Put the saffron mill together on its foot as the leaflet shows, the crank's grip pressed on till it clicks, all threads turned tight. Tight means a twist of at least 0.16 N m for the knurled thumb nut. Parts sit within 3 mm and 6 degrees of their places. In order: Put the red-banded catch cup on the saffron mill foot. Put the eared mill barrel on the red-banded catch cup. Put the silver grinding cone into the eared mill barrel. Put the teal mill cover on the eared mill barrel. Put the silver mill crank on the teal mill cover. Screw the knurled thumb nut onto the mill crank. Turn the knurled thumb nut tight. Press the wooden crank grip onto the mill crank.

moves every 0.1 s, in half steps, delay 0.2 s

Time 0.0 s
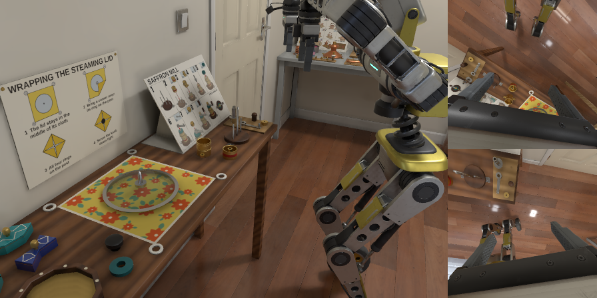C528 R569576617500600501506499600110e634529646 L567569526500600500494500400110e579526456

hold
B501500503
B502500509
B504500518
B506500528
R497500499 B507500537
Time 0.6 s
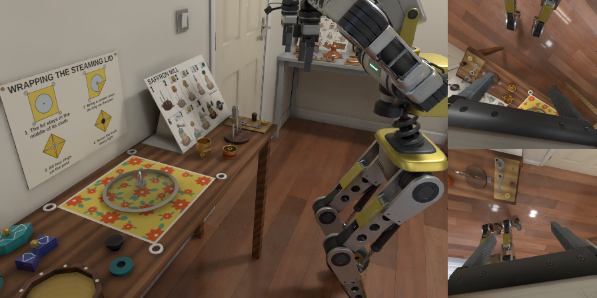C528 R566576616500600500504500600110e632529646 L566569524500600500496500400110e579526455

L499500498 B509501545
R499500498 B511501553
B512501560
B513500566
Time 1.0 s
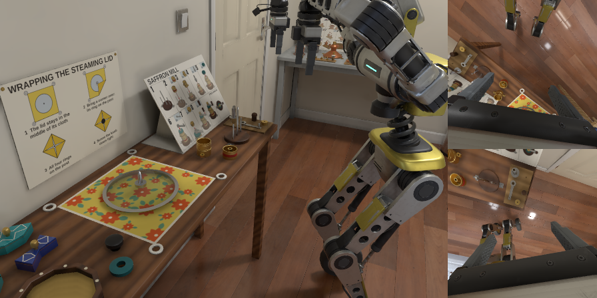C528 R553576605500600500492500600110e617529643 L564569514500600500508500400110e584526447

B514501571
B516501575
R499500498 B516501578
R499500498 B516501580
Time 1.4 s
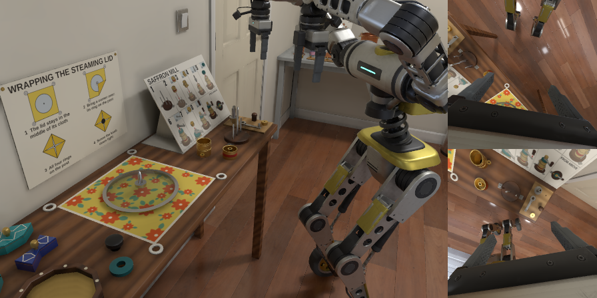C528 R533576582500600500472500596110e589529633 L563569496500600500529500404110e596526435

L502500499 B516501580
B517501580
B517501579
B516501577
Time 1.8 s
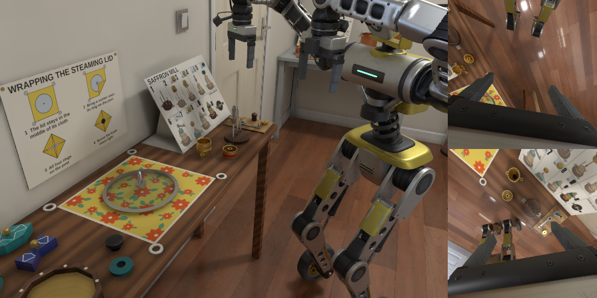C528 R516576551500600501450499586110e558529614 L566569474500600500551500414110e613526424

B515501573
B514501569
B512501563
B511501557
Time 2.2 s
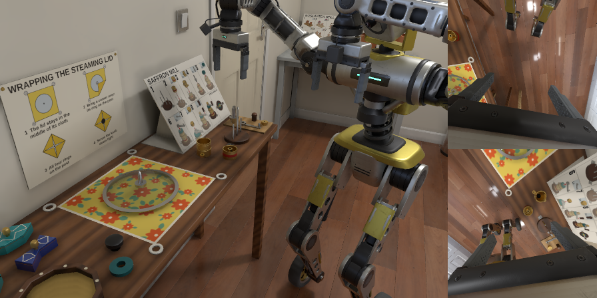C528 R508576519500600501431499572110e533529590 L574569456500600500569500428110e631526417

B510501550
R501500502 L498500501 B509500542
B507500533
R499500503 B505500524
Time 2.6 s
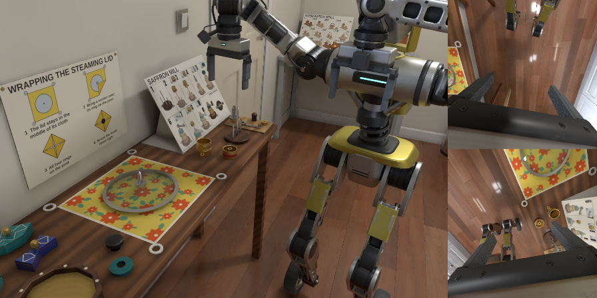C528 R507576495500600501420499560110e519529568 L582569443500600500580500441110e646526415

B503500515
R499500503
R499500503 L499500503 B501500498
B501500491
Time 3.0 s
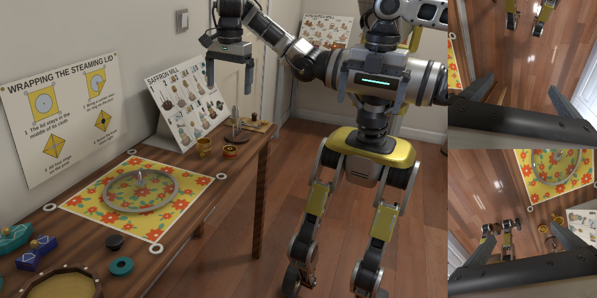C528 R507576486500600501416499555110e514529557 L586569439500600500584500446110e652526415

B502500484
B503500478
B504500472
B505500466
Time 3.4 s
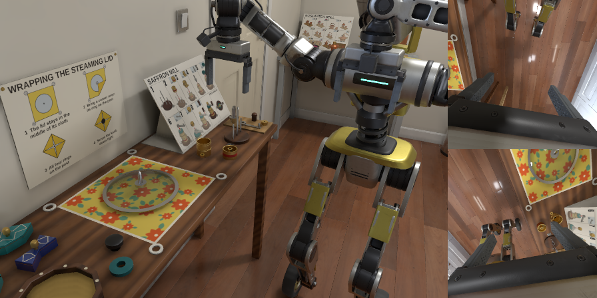C528 R506576490500600500418499558110e515529560 L583569440500600500582500443110e650526414

R501500502 B506500460
L498500501 B506500455
B507500450
B508499444
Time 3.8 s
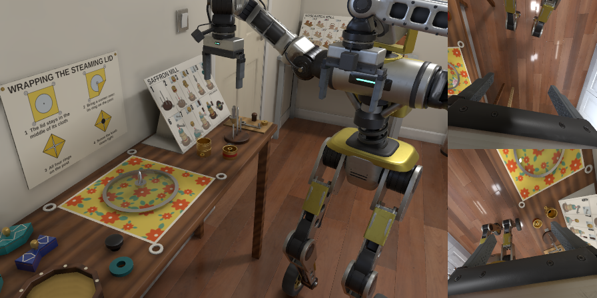C528 R502576501500600500425500566110e519529569 L573569444500600500575500434110e638526411

R498500501 B508499439
B509499435
B509500432
B510500428
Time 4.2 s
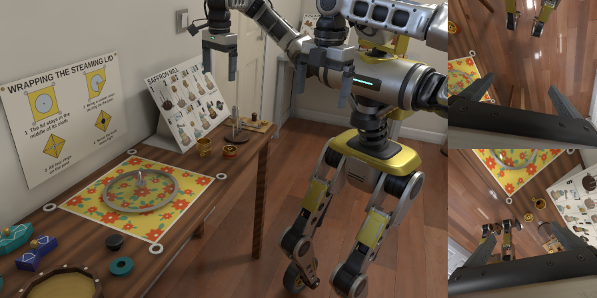C528 R500576521500600500438500578110e528530584 L559569451500600500563500422110e618526408

B510499425
R501500502 B511499422
B511499420
B511499418
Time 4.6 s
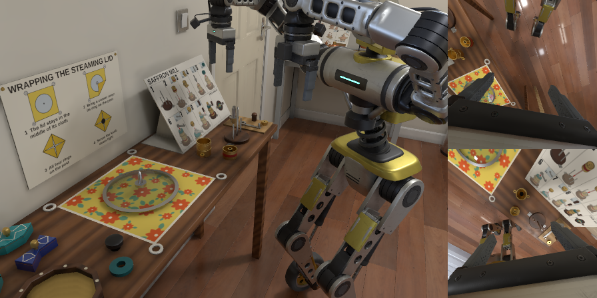C528 R501576545500600500457500590110e542530600 L544569464500600500544500410110e592526408

L500500500 B511499416
B512499416
B512499416
B511499416
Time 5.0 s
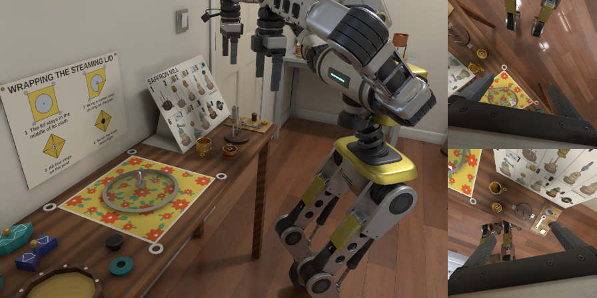C528 R510576572500600500481500598110e563530615 L531569482500600500520500402110e564526416

B511499416
B511500417
B511500419
B511499422
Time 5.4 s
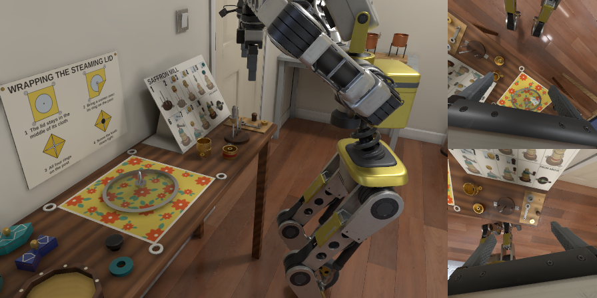C528 R525576595500600500506500600110e587530623 L523569504500600500494500400110e538526431

B511499424
B510499427
B509499431
B509500435
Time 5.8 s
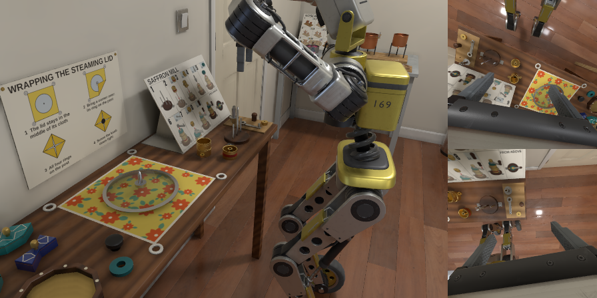C528 R544576613500600500530500595110e612530626 L520569525500600500471500404110e517526451

B509500439
B508500443
B507499448
R500500500 B506499453
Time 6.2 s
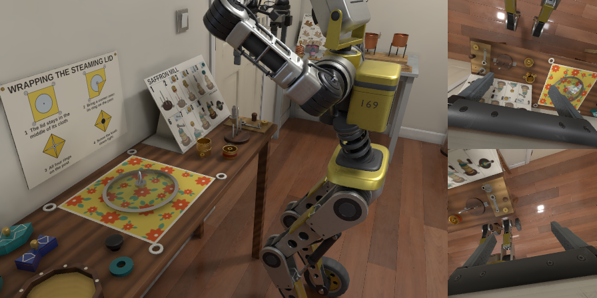C528 R562576624500600500548500588110e632530623 L521569542500600500453500412110e504526471

B505500459
R497500499 B505500465
L499500498 B504500471
B503500477
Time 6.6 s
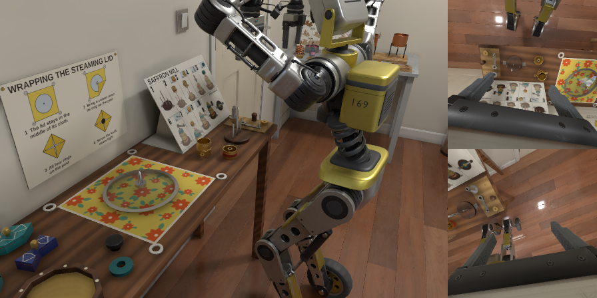C528 R576576630500600500559500581110e646530619 L525569554500600500441500419110e497526487

B502500484
L499500498 B502500490
R498500501
hold
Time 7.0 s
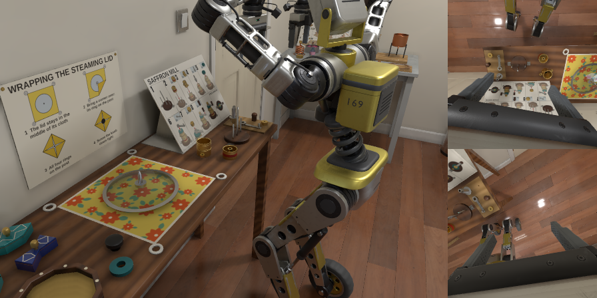C528 R583576631500600500564500577110e652530616 L527569559500600500436500423110e495526495

hold
hold
hold
L497520493500490496462
L491544482500476489500
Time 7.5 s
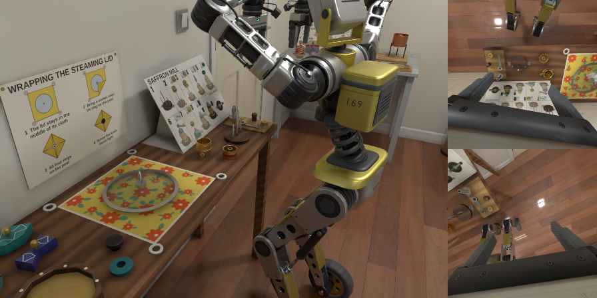C528 R583576632500600500565500576110e652529616 L527569559500600500436500423110e494526496

L482574471500458483500
L478600461500444478500e456550438
L476614456500438474500e455558425
L475614454500436472500e462562420
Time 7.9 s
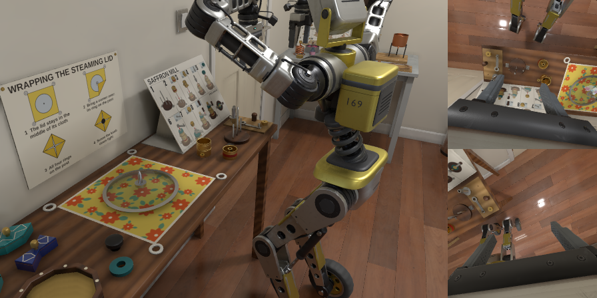C528 R583576632500600500565500576110e652529616 L525578556507600501451504413072e489531491

L474614456500434472500
L474616456500434474500
L472616457500434474500
L473614459500436472500
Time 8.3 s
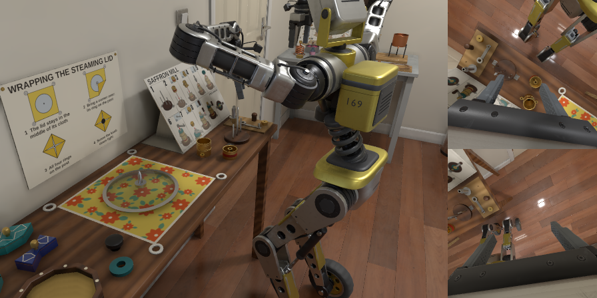C528 R583576632500600500565500576110e652529616 L519604546525596509499509400072e481545474

L473612459499438475500e507562424
L475608463499442477500e512550433
L482586477500462485500e508538460
L491560488500484496500
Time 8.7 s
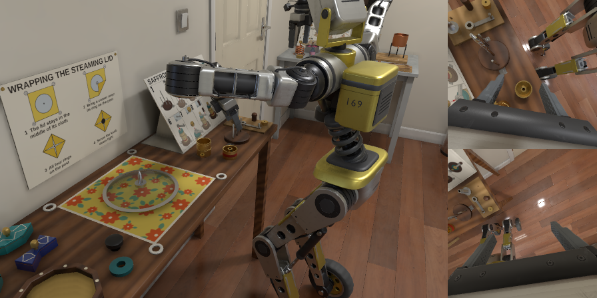C528 R583575632500600500565500576110e652529616 L513629537537590524547504412072e480561456

L497530497
hold
L500500500500500500500
hold
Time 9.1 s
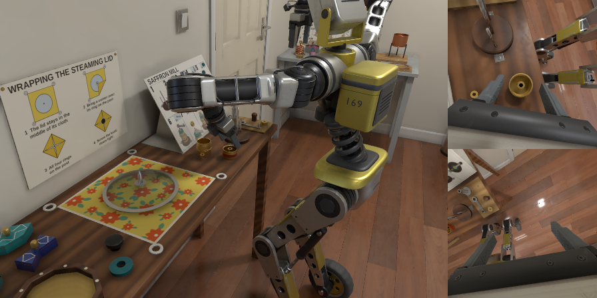C528 R583576632500600500565500576110e652529616 L511643534538587531563500422072e481567451

hold
L501510502
L501524502
L502538499
L502542499
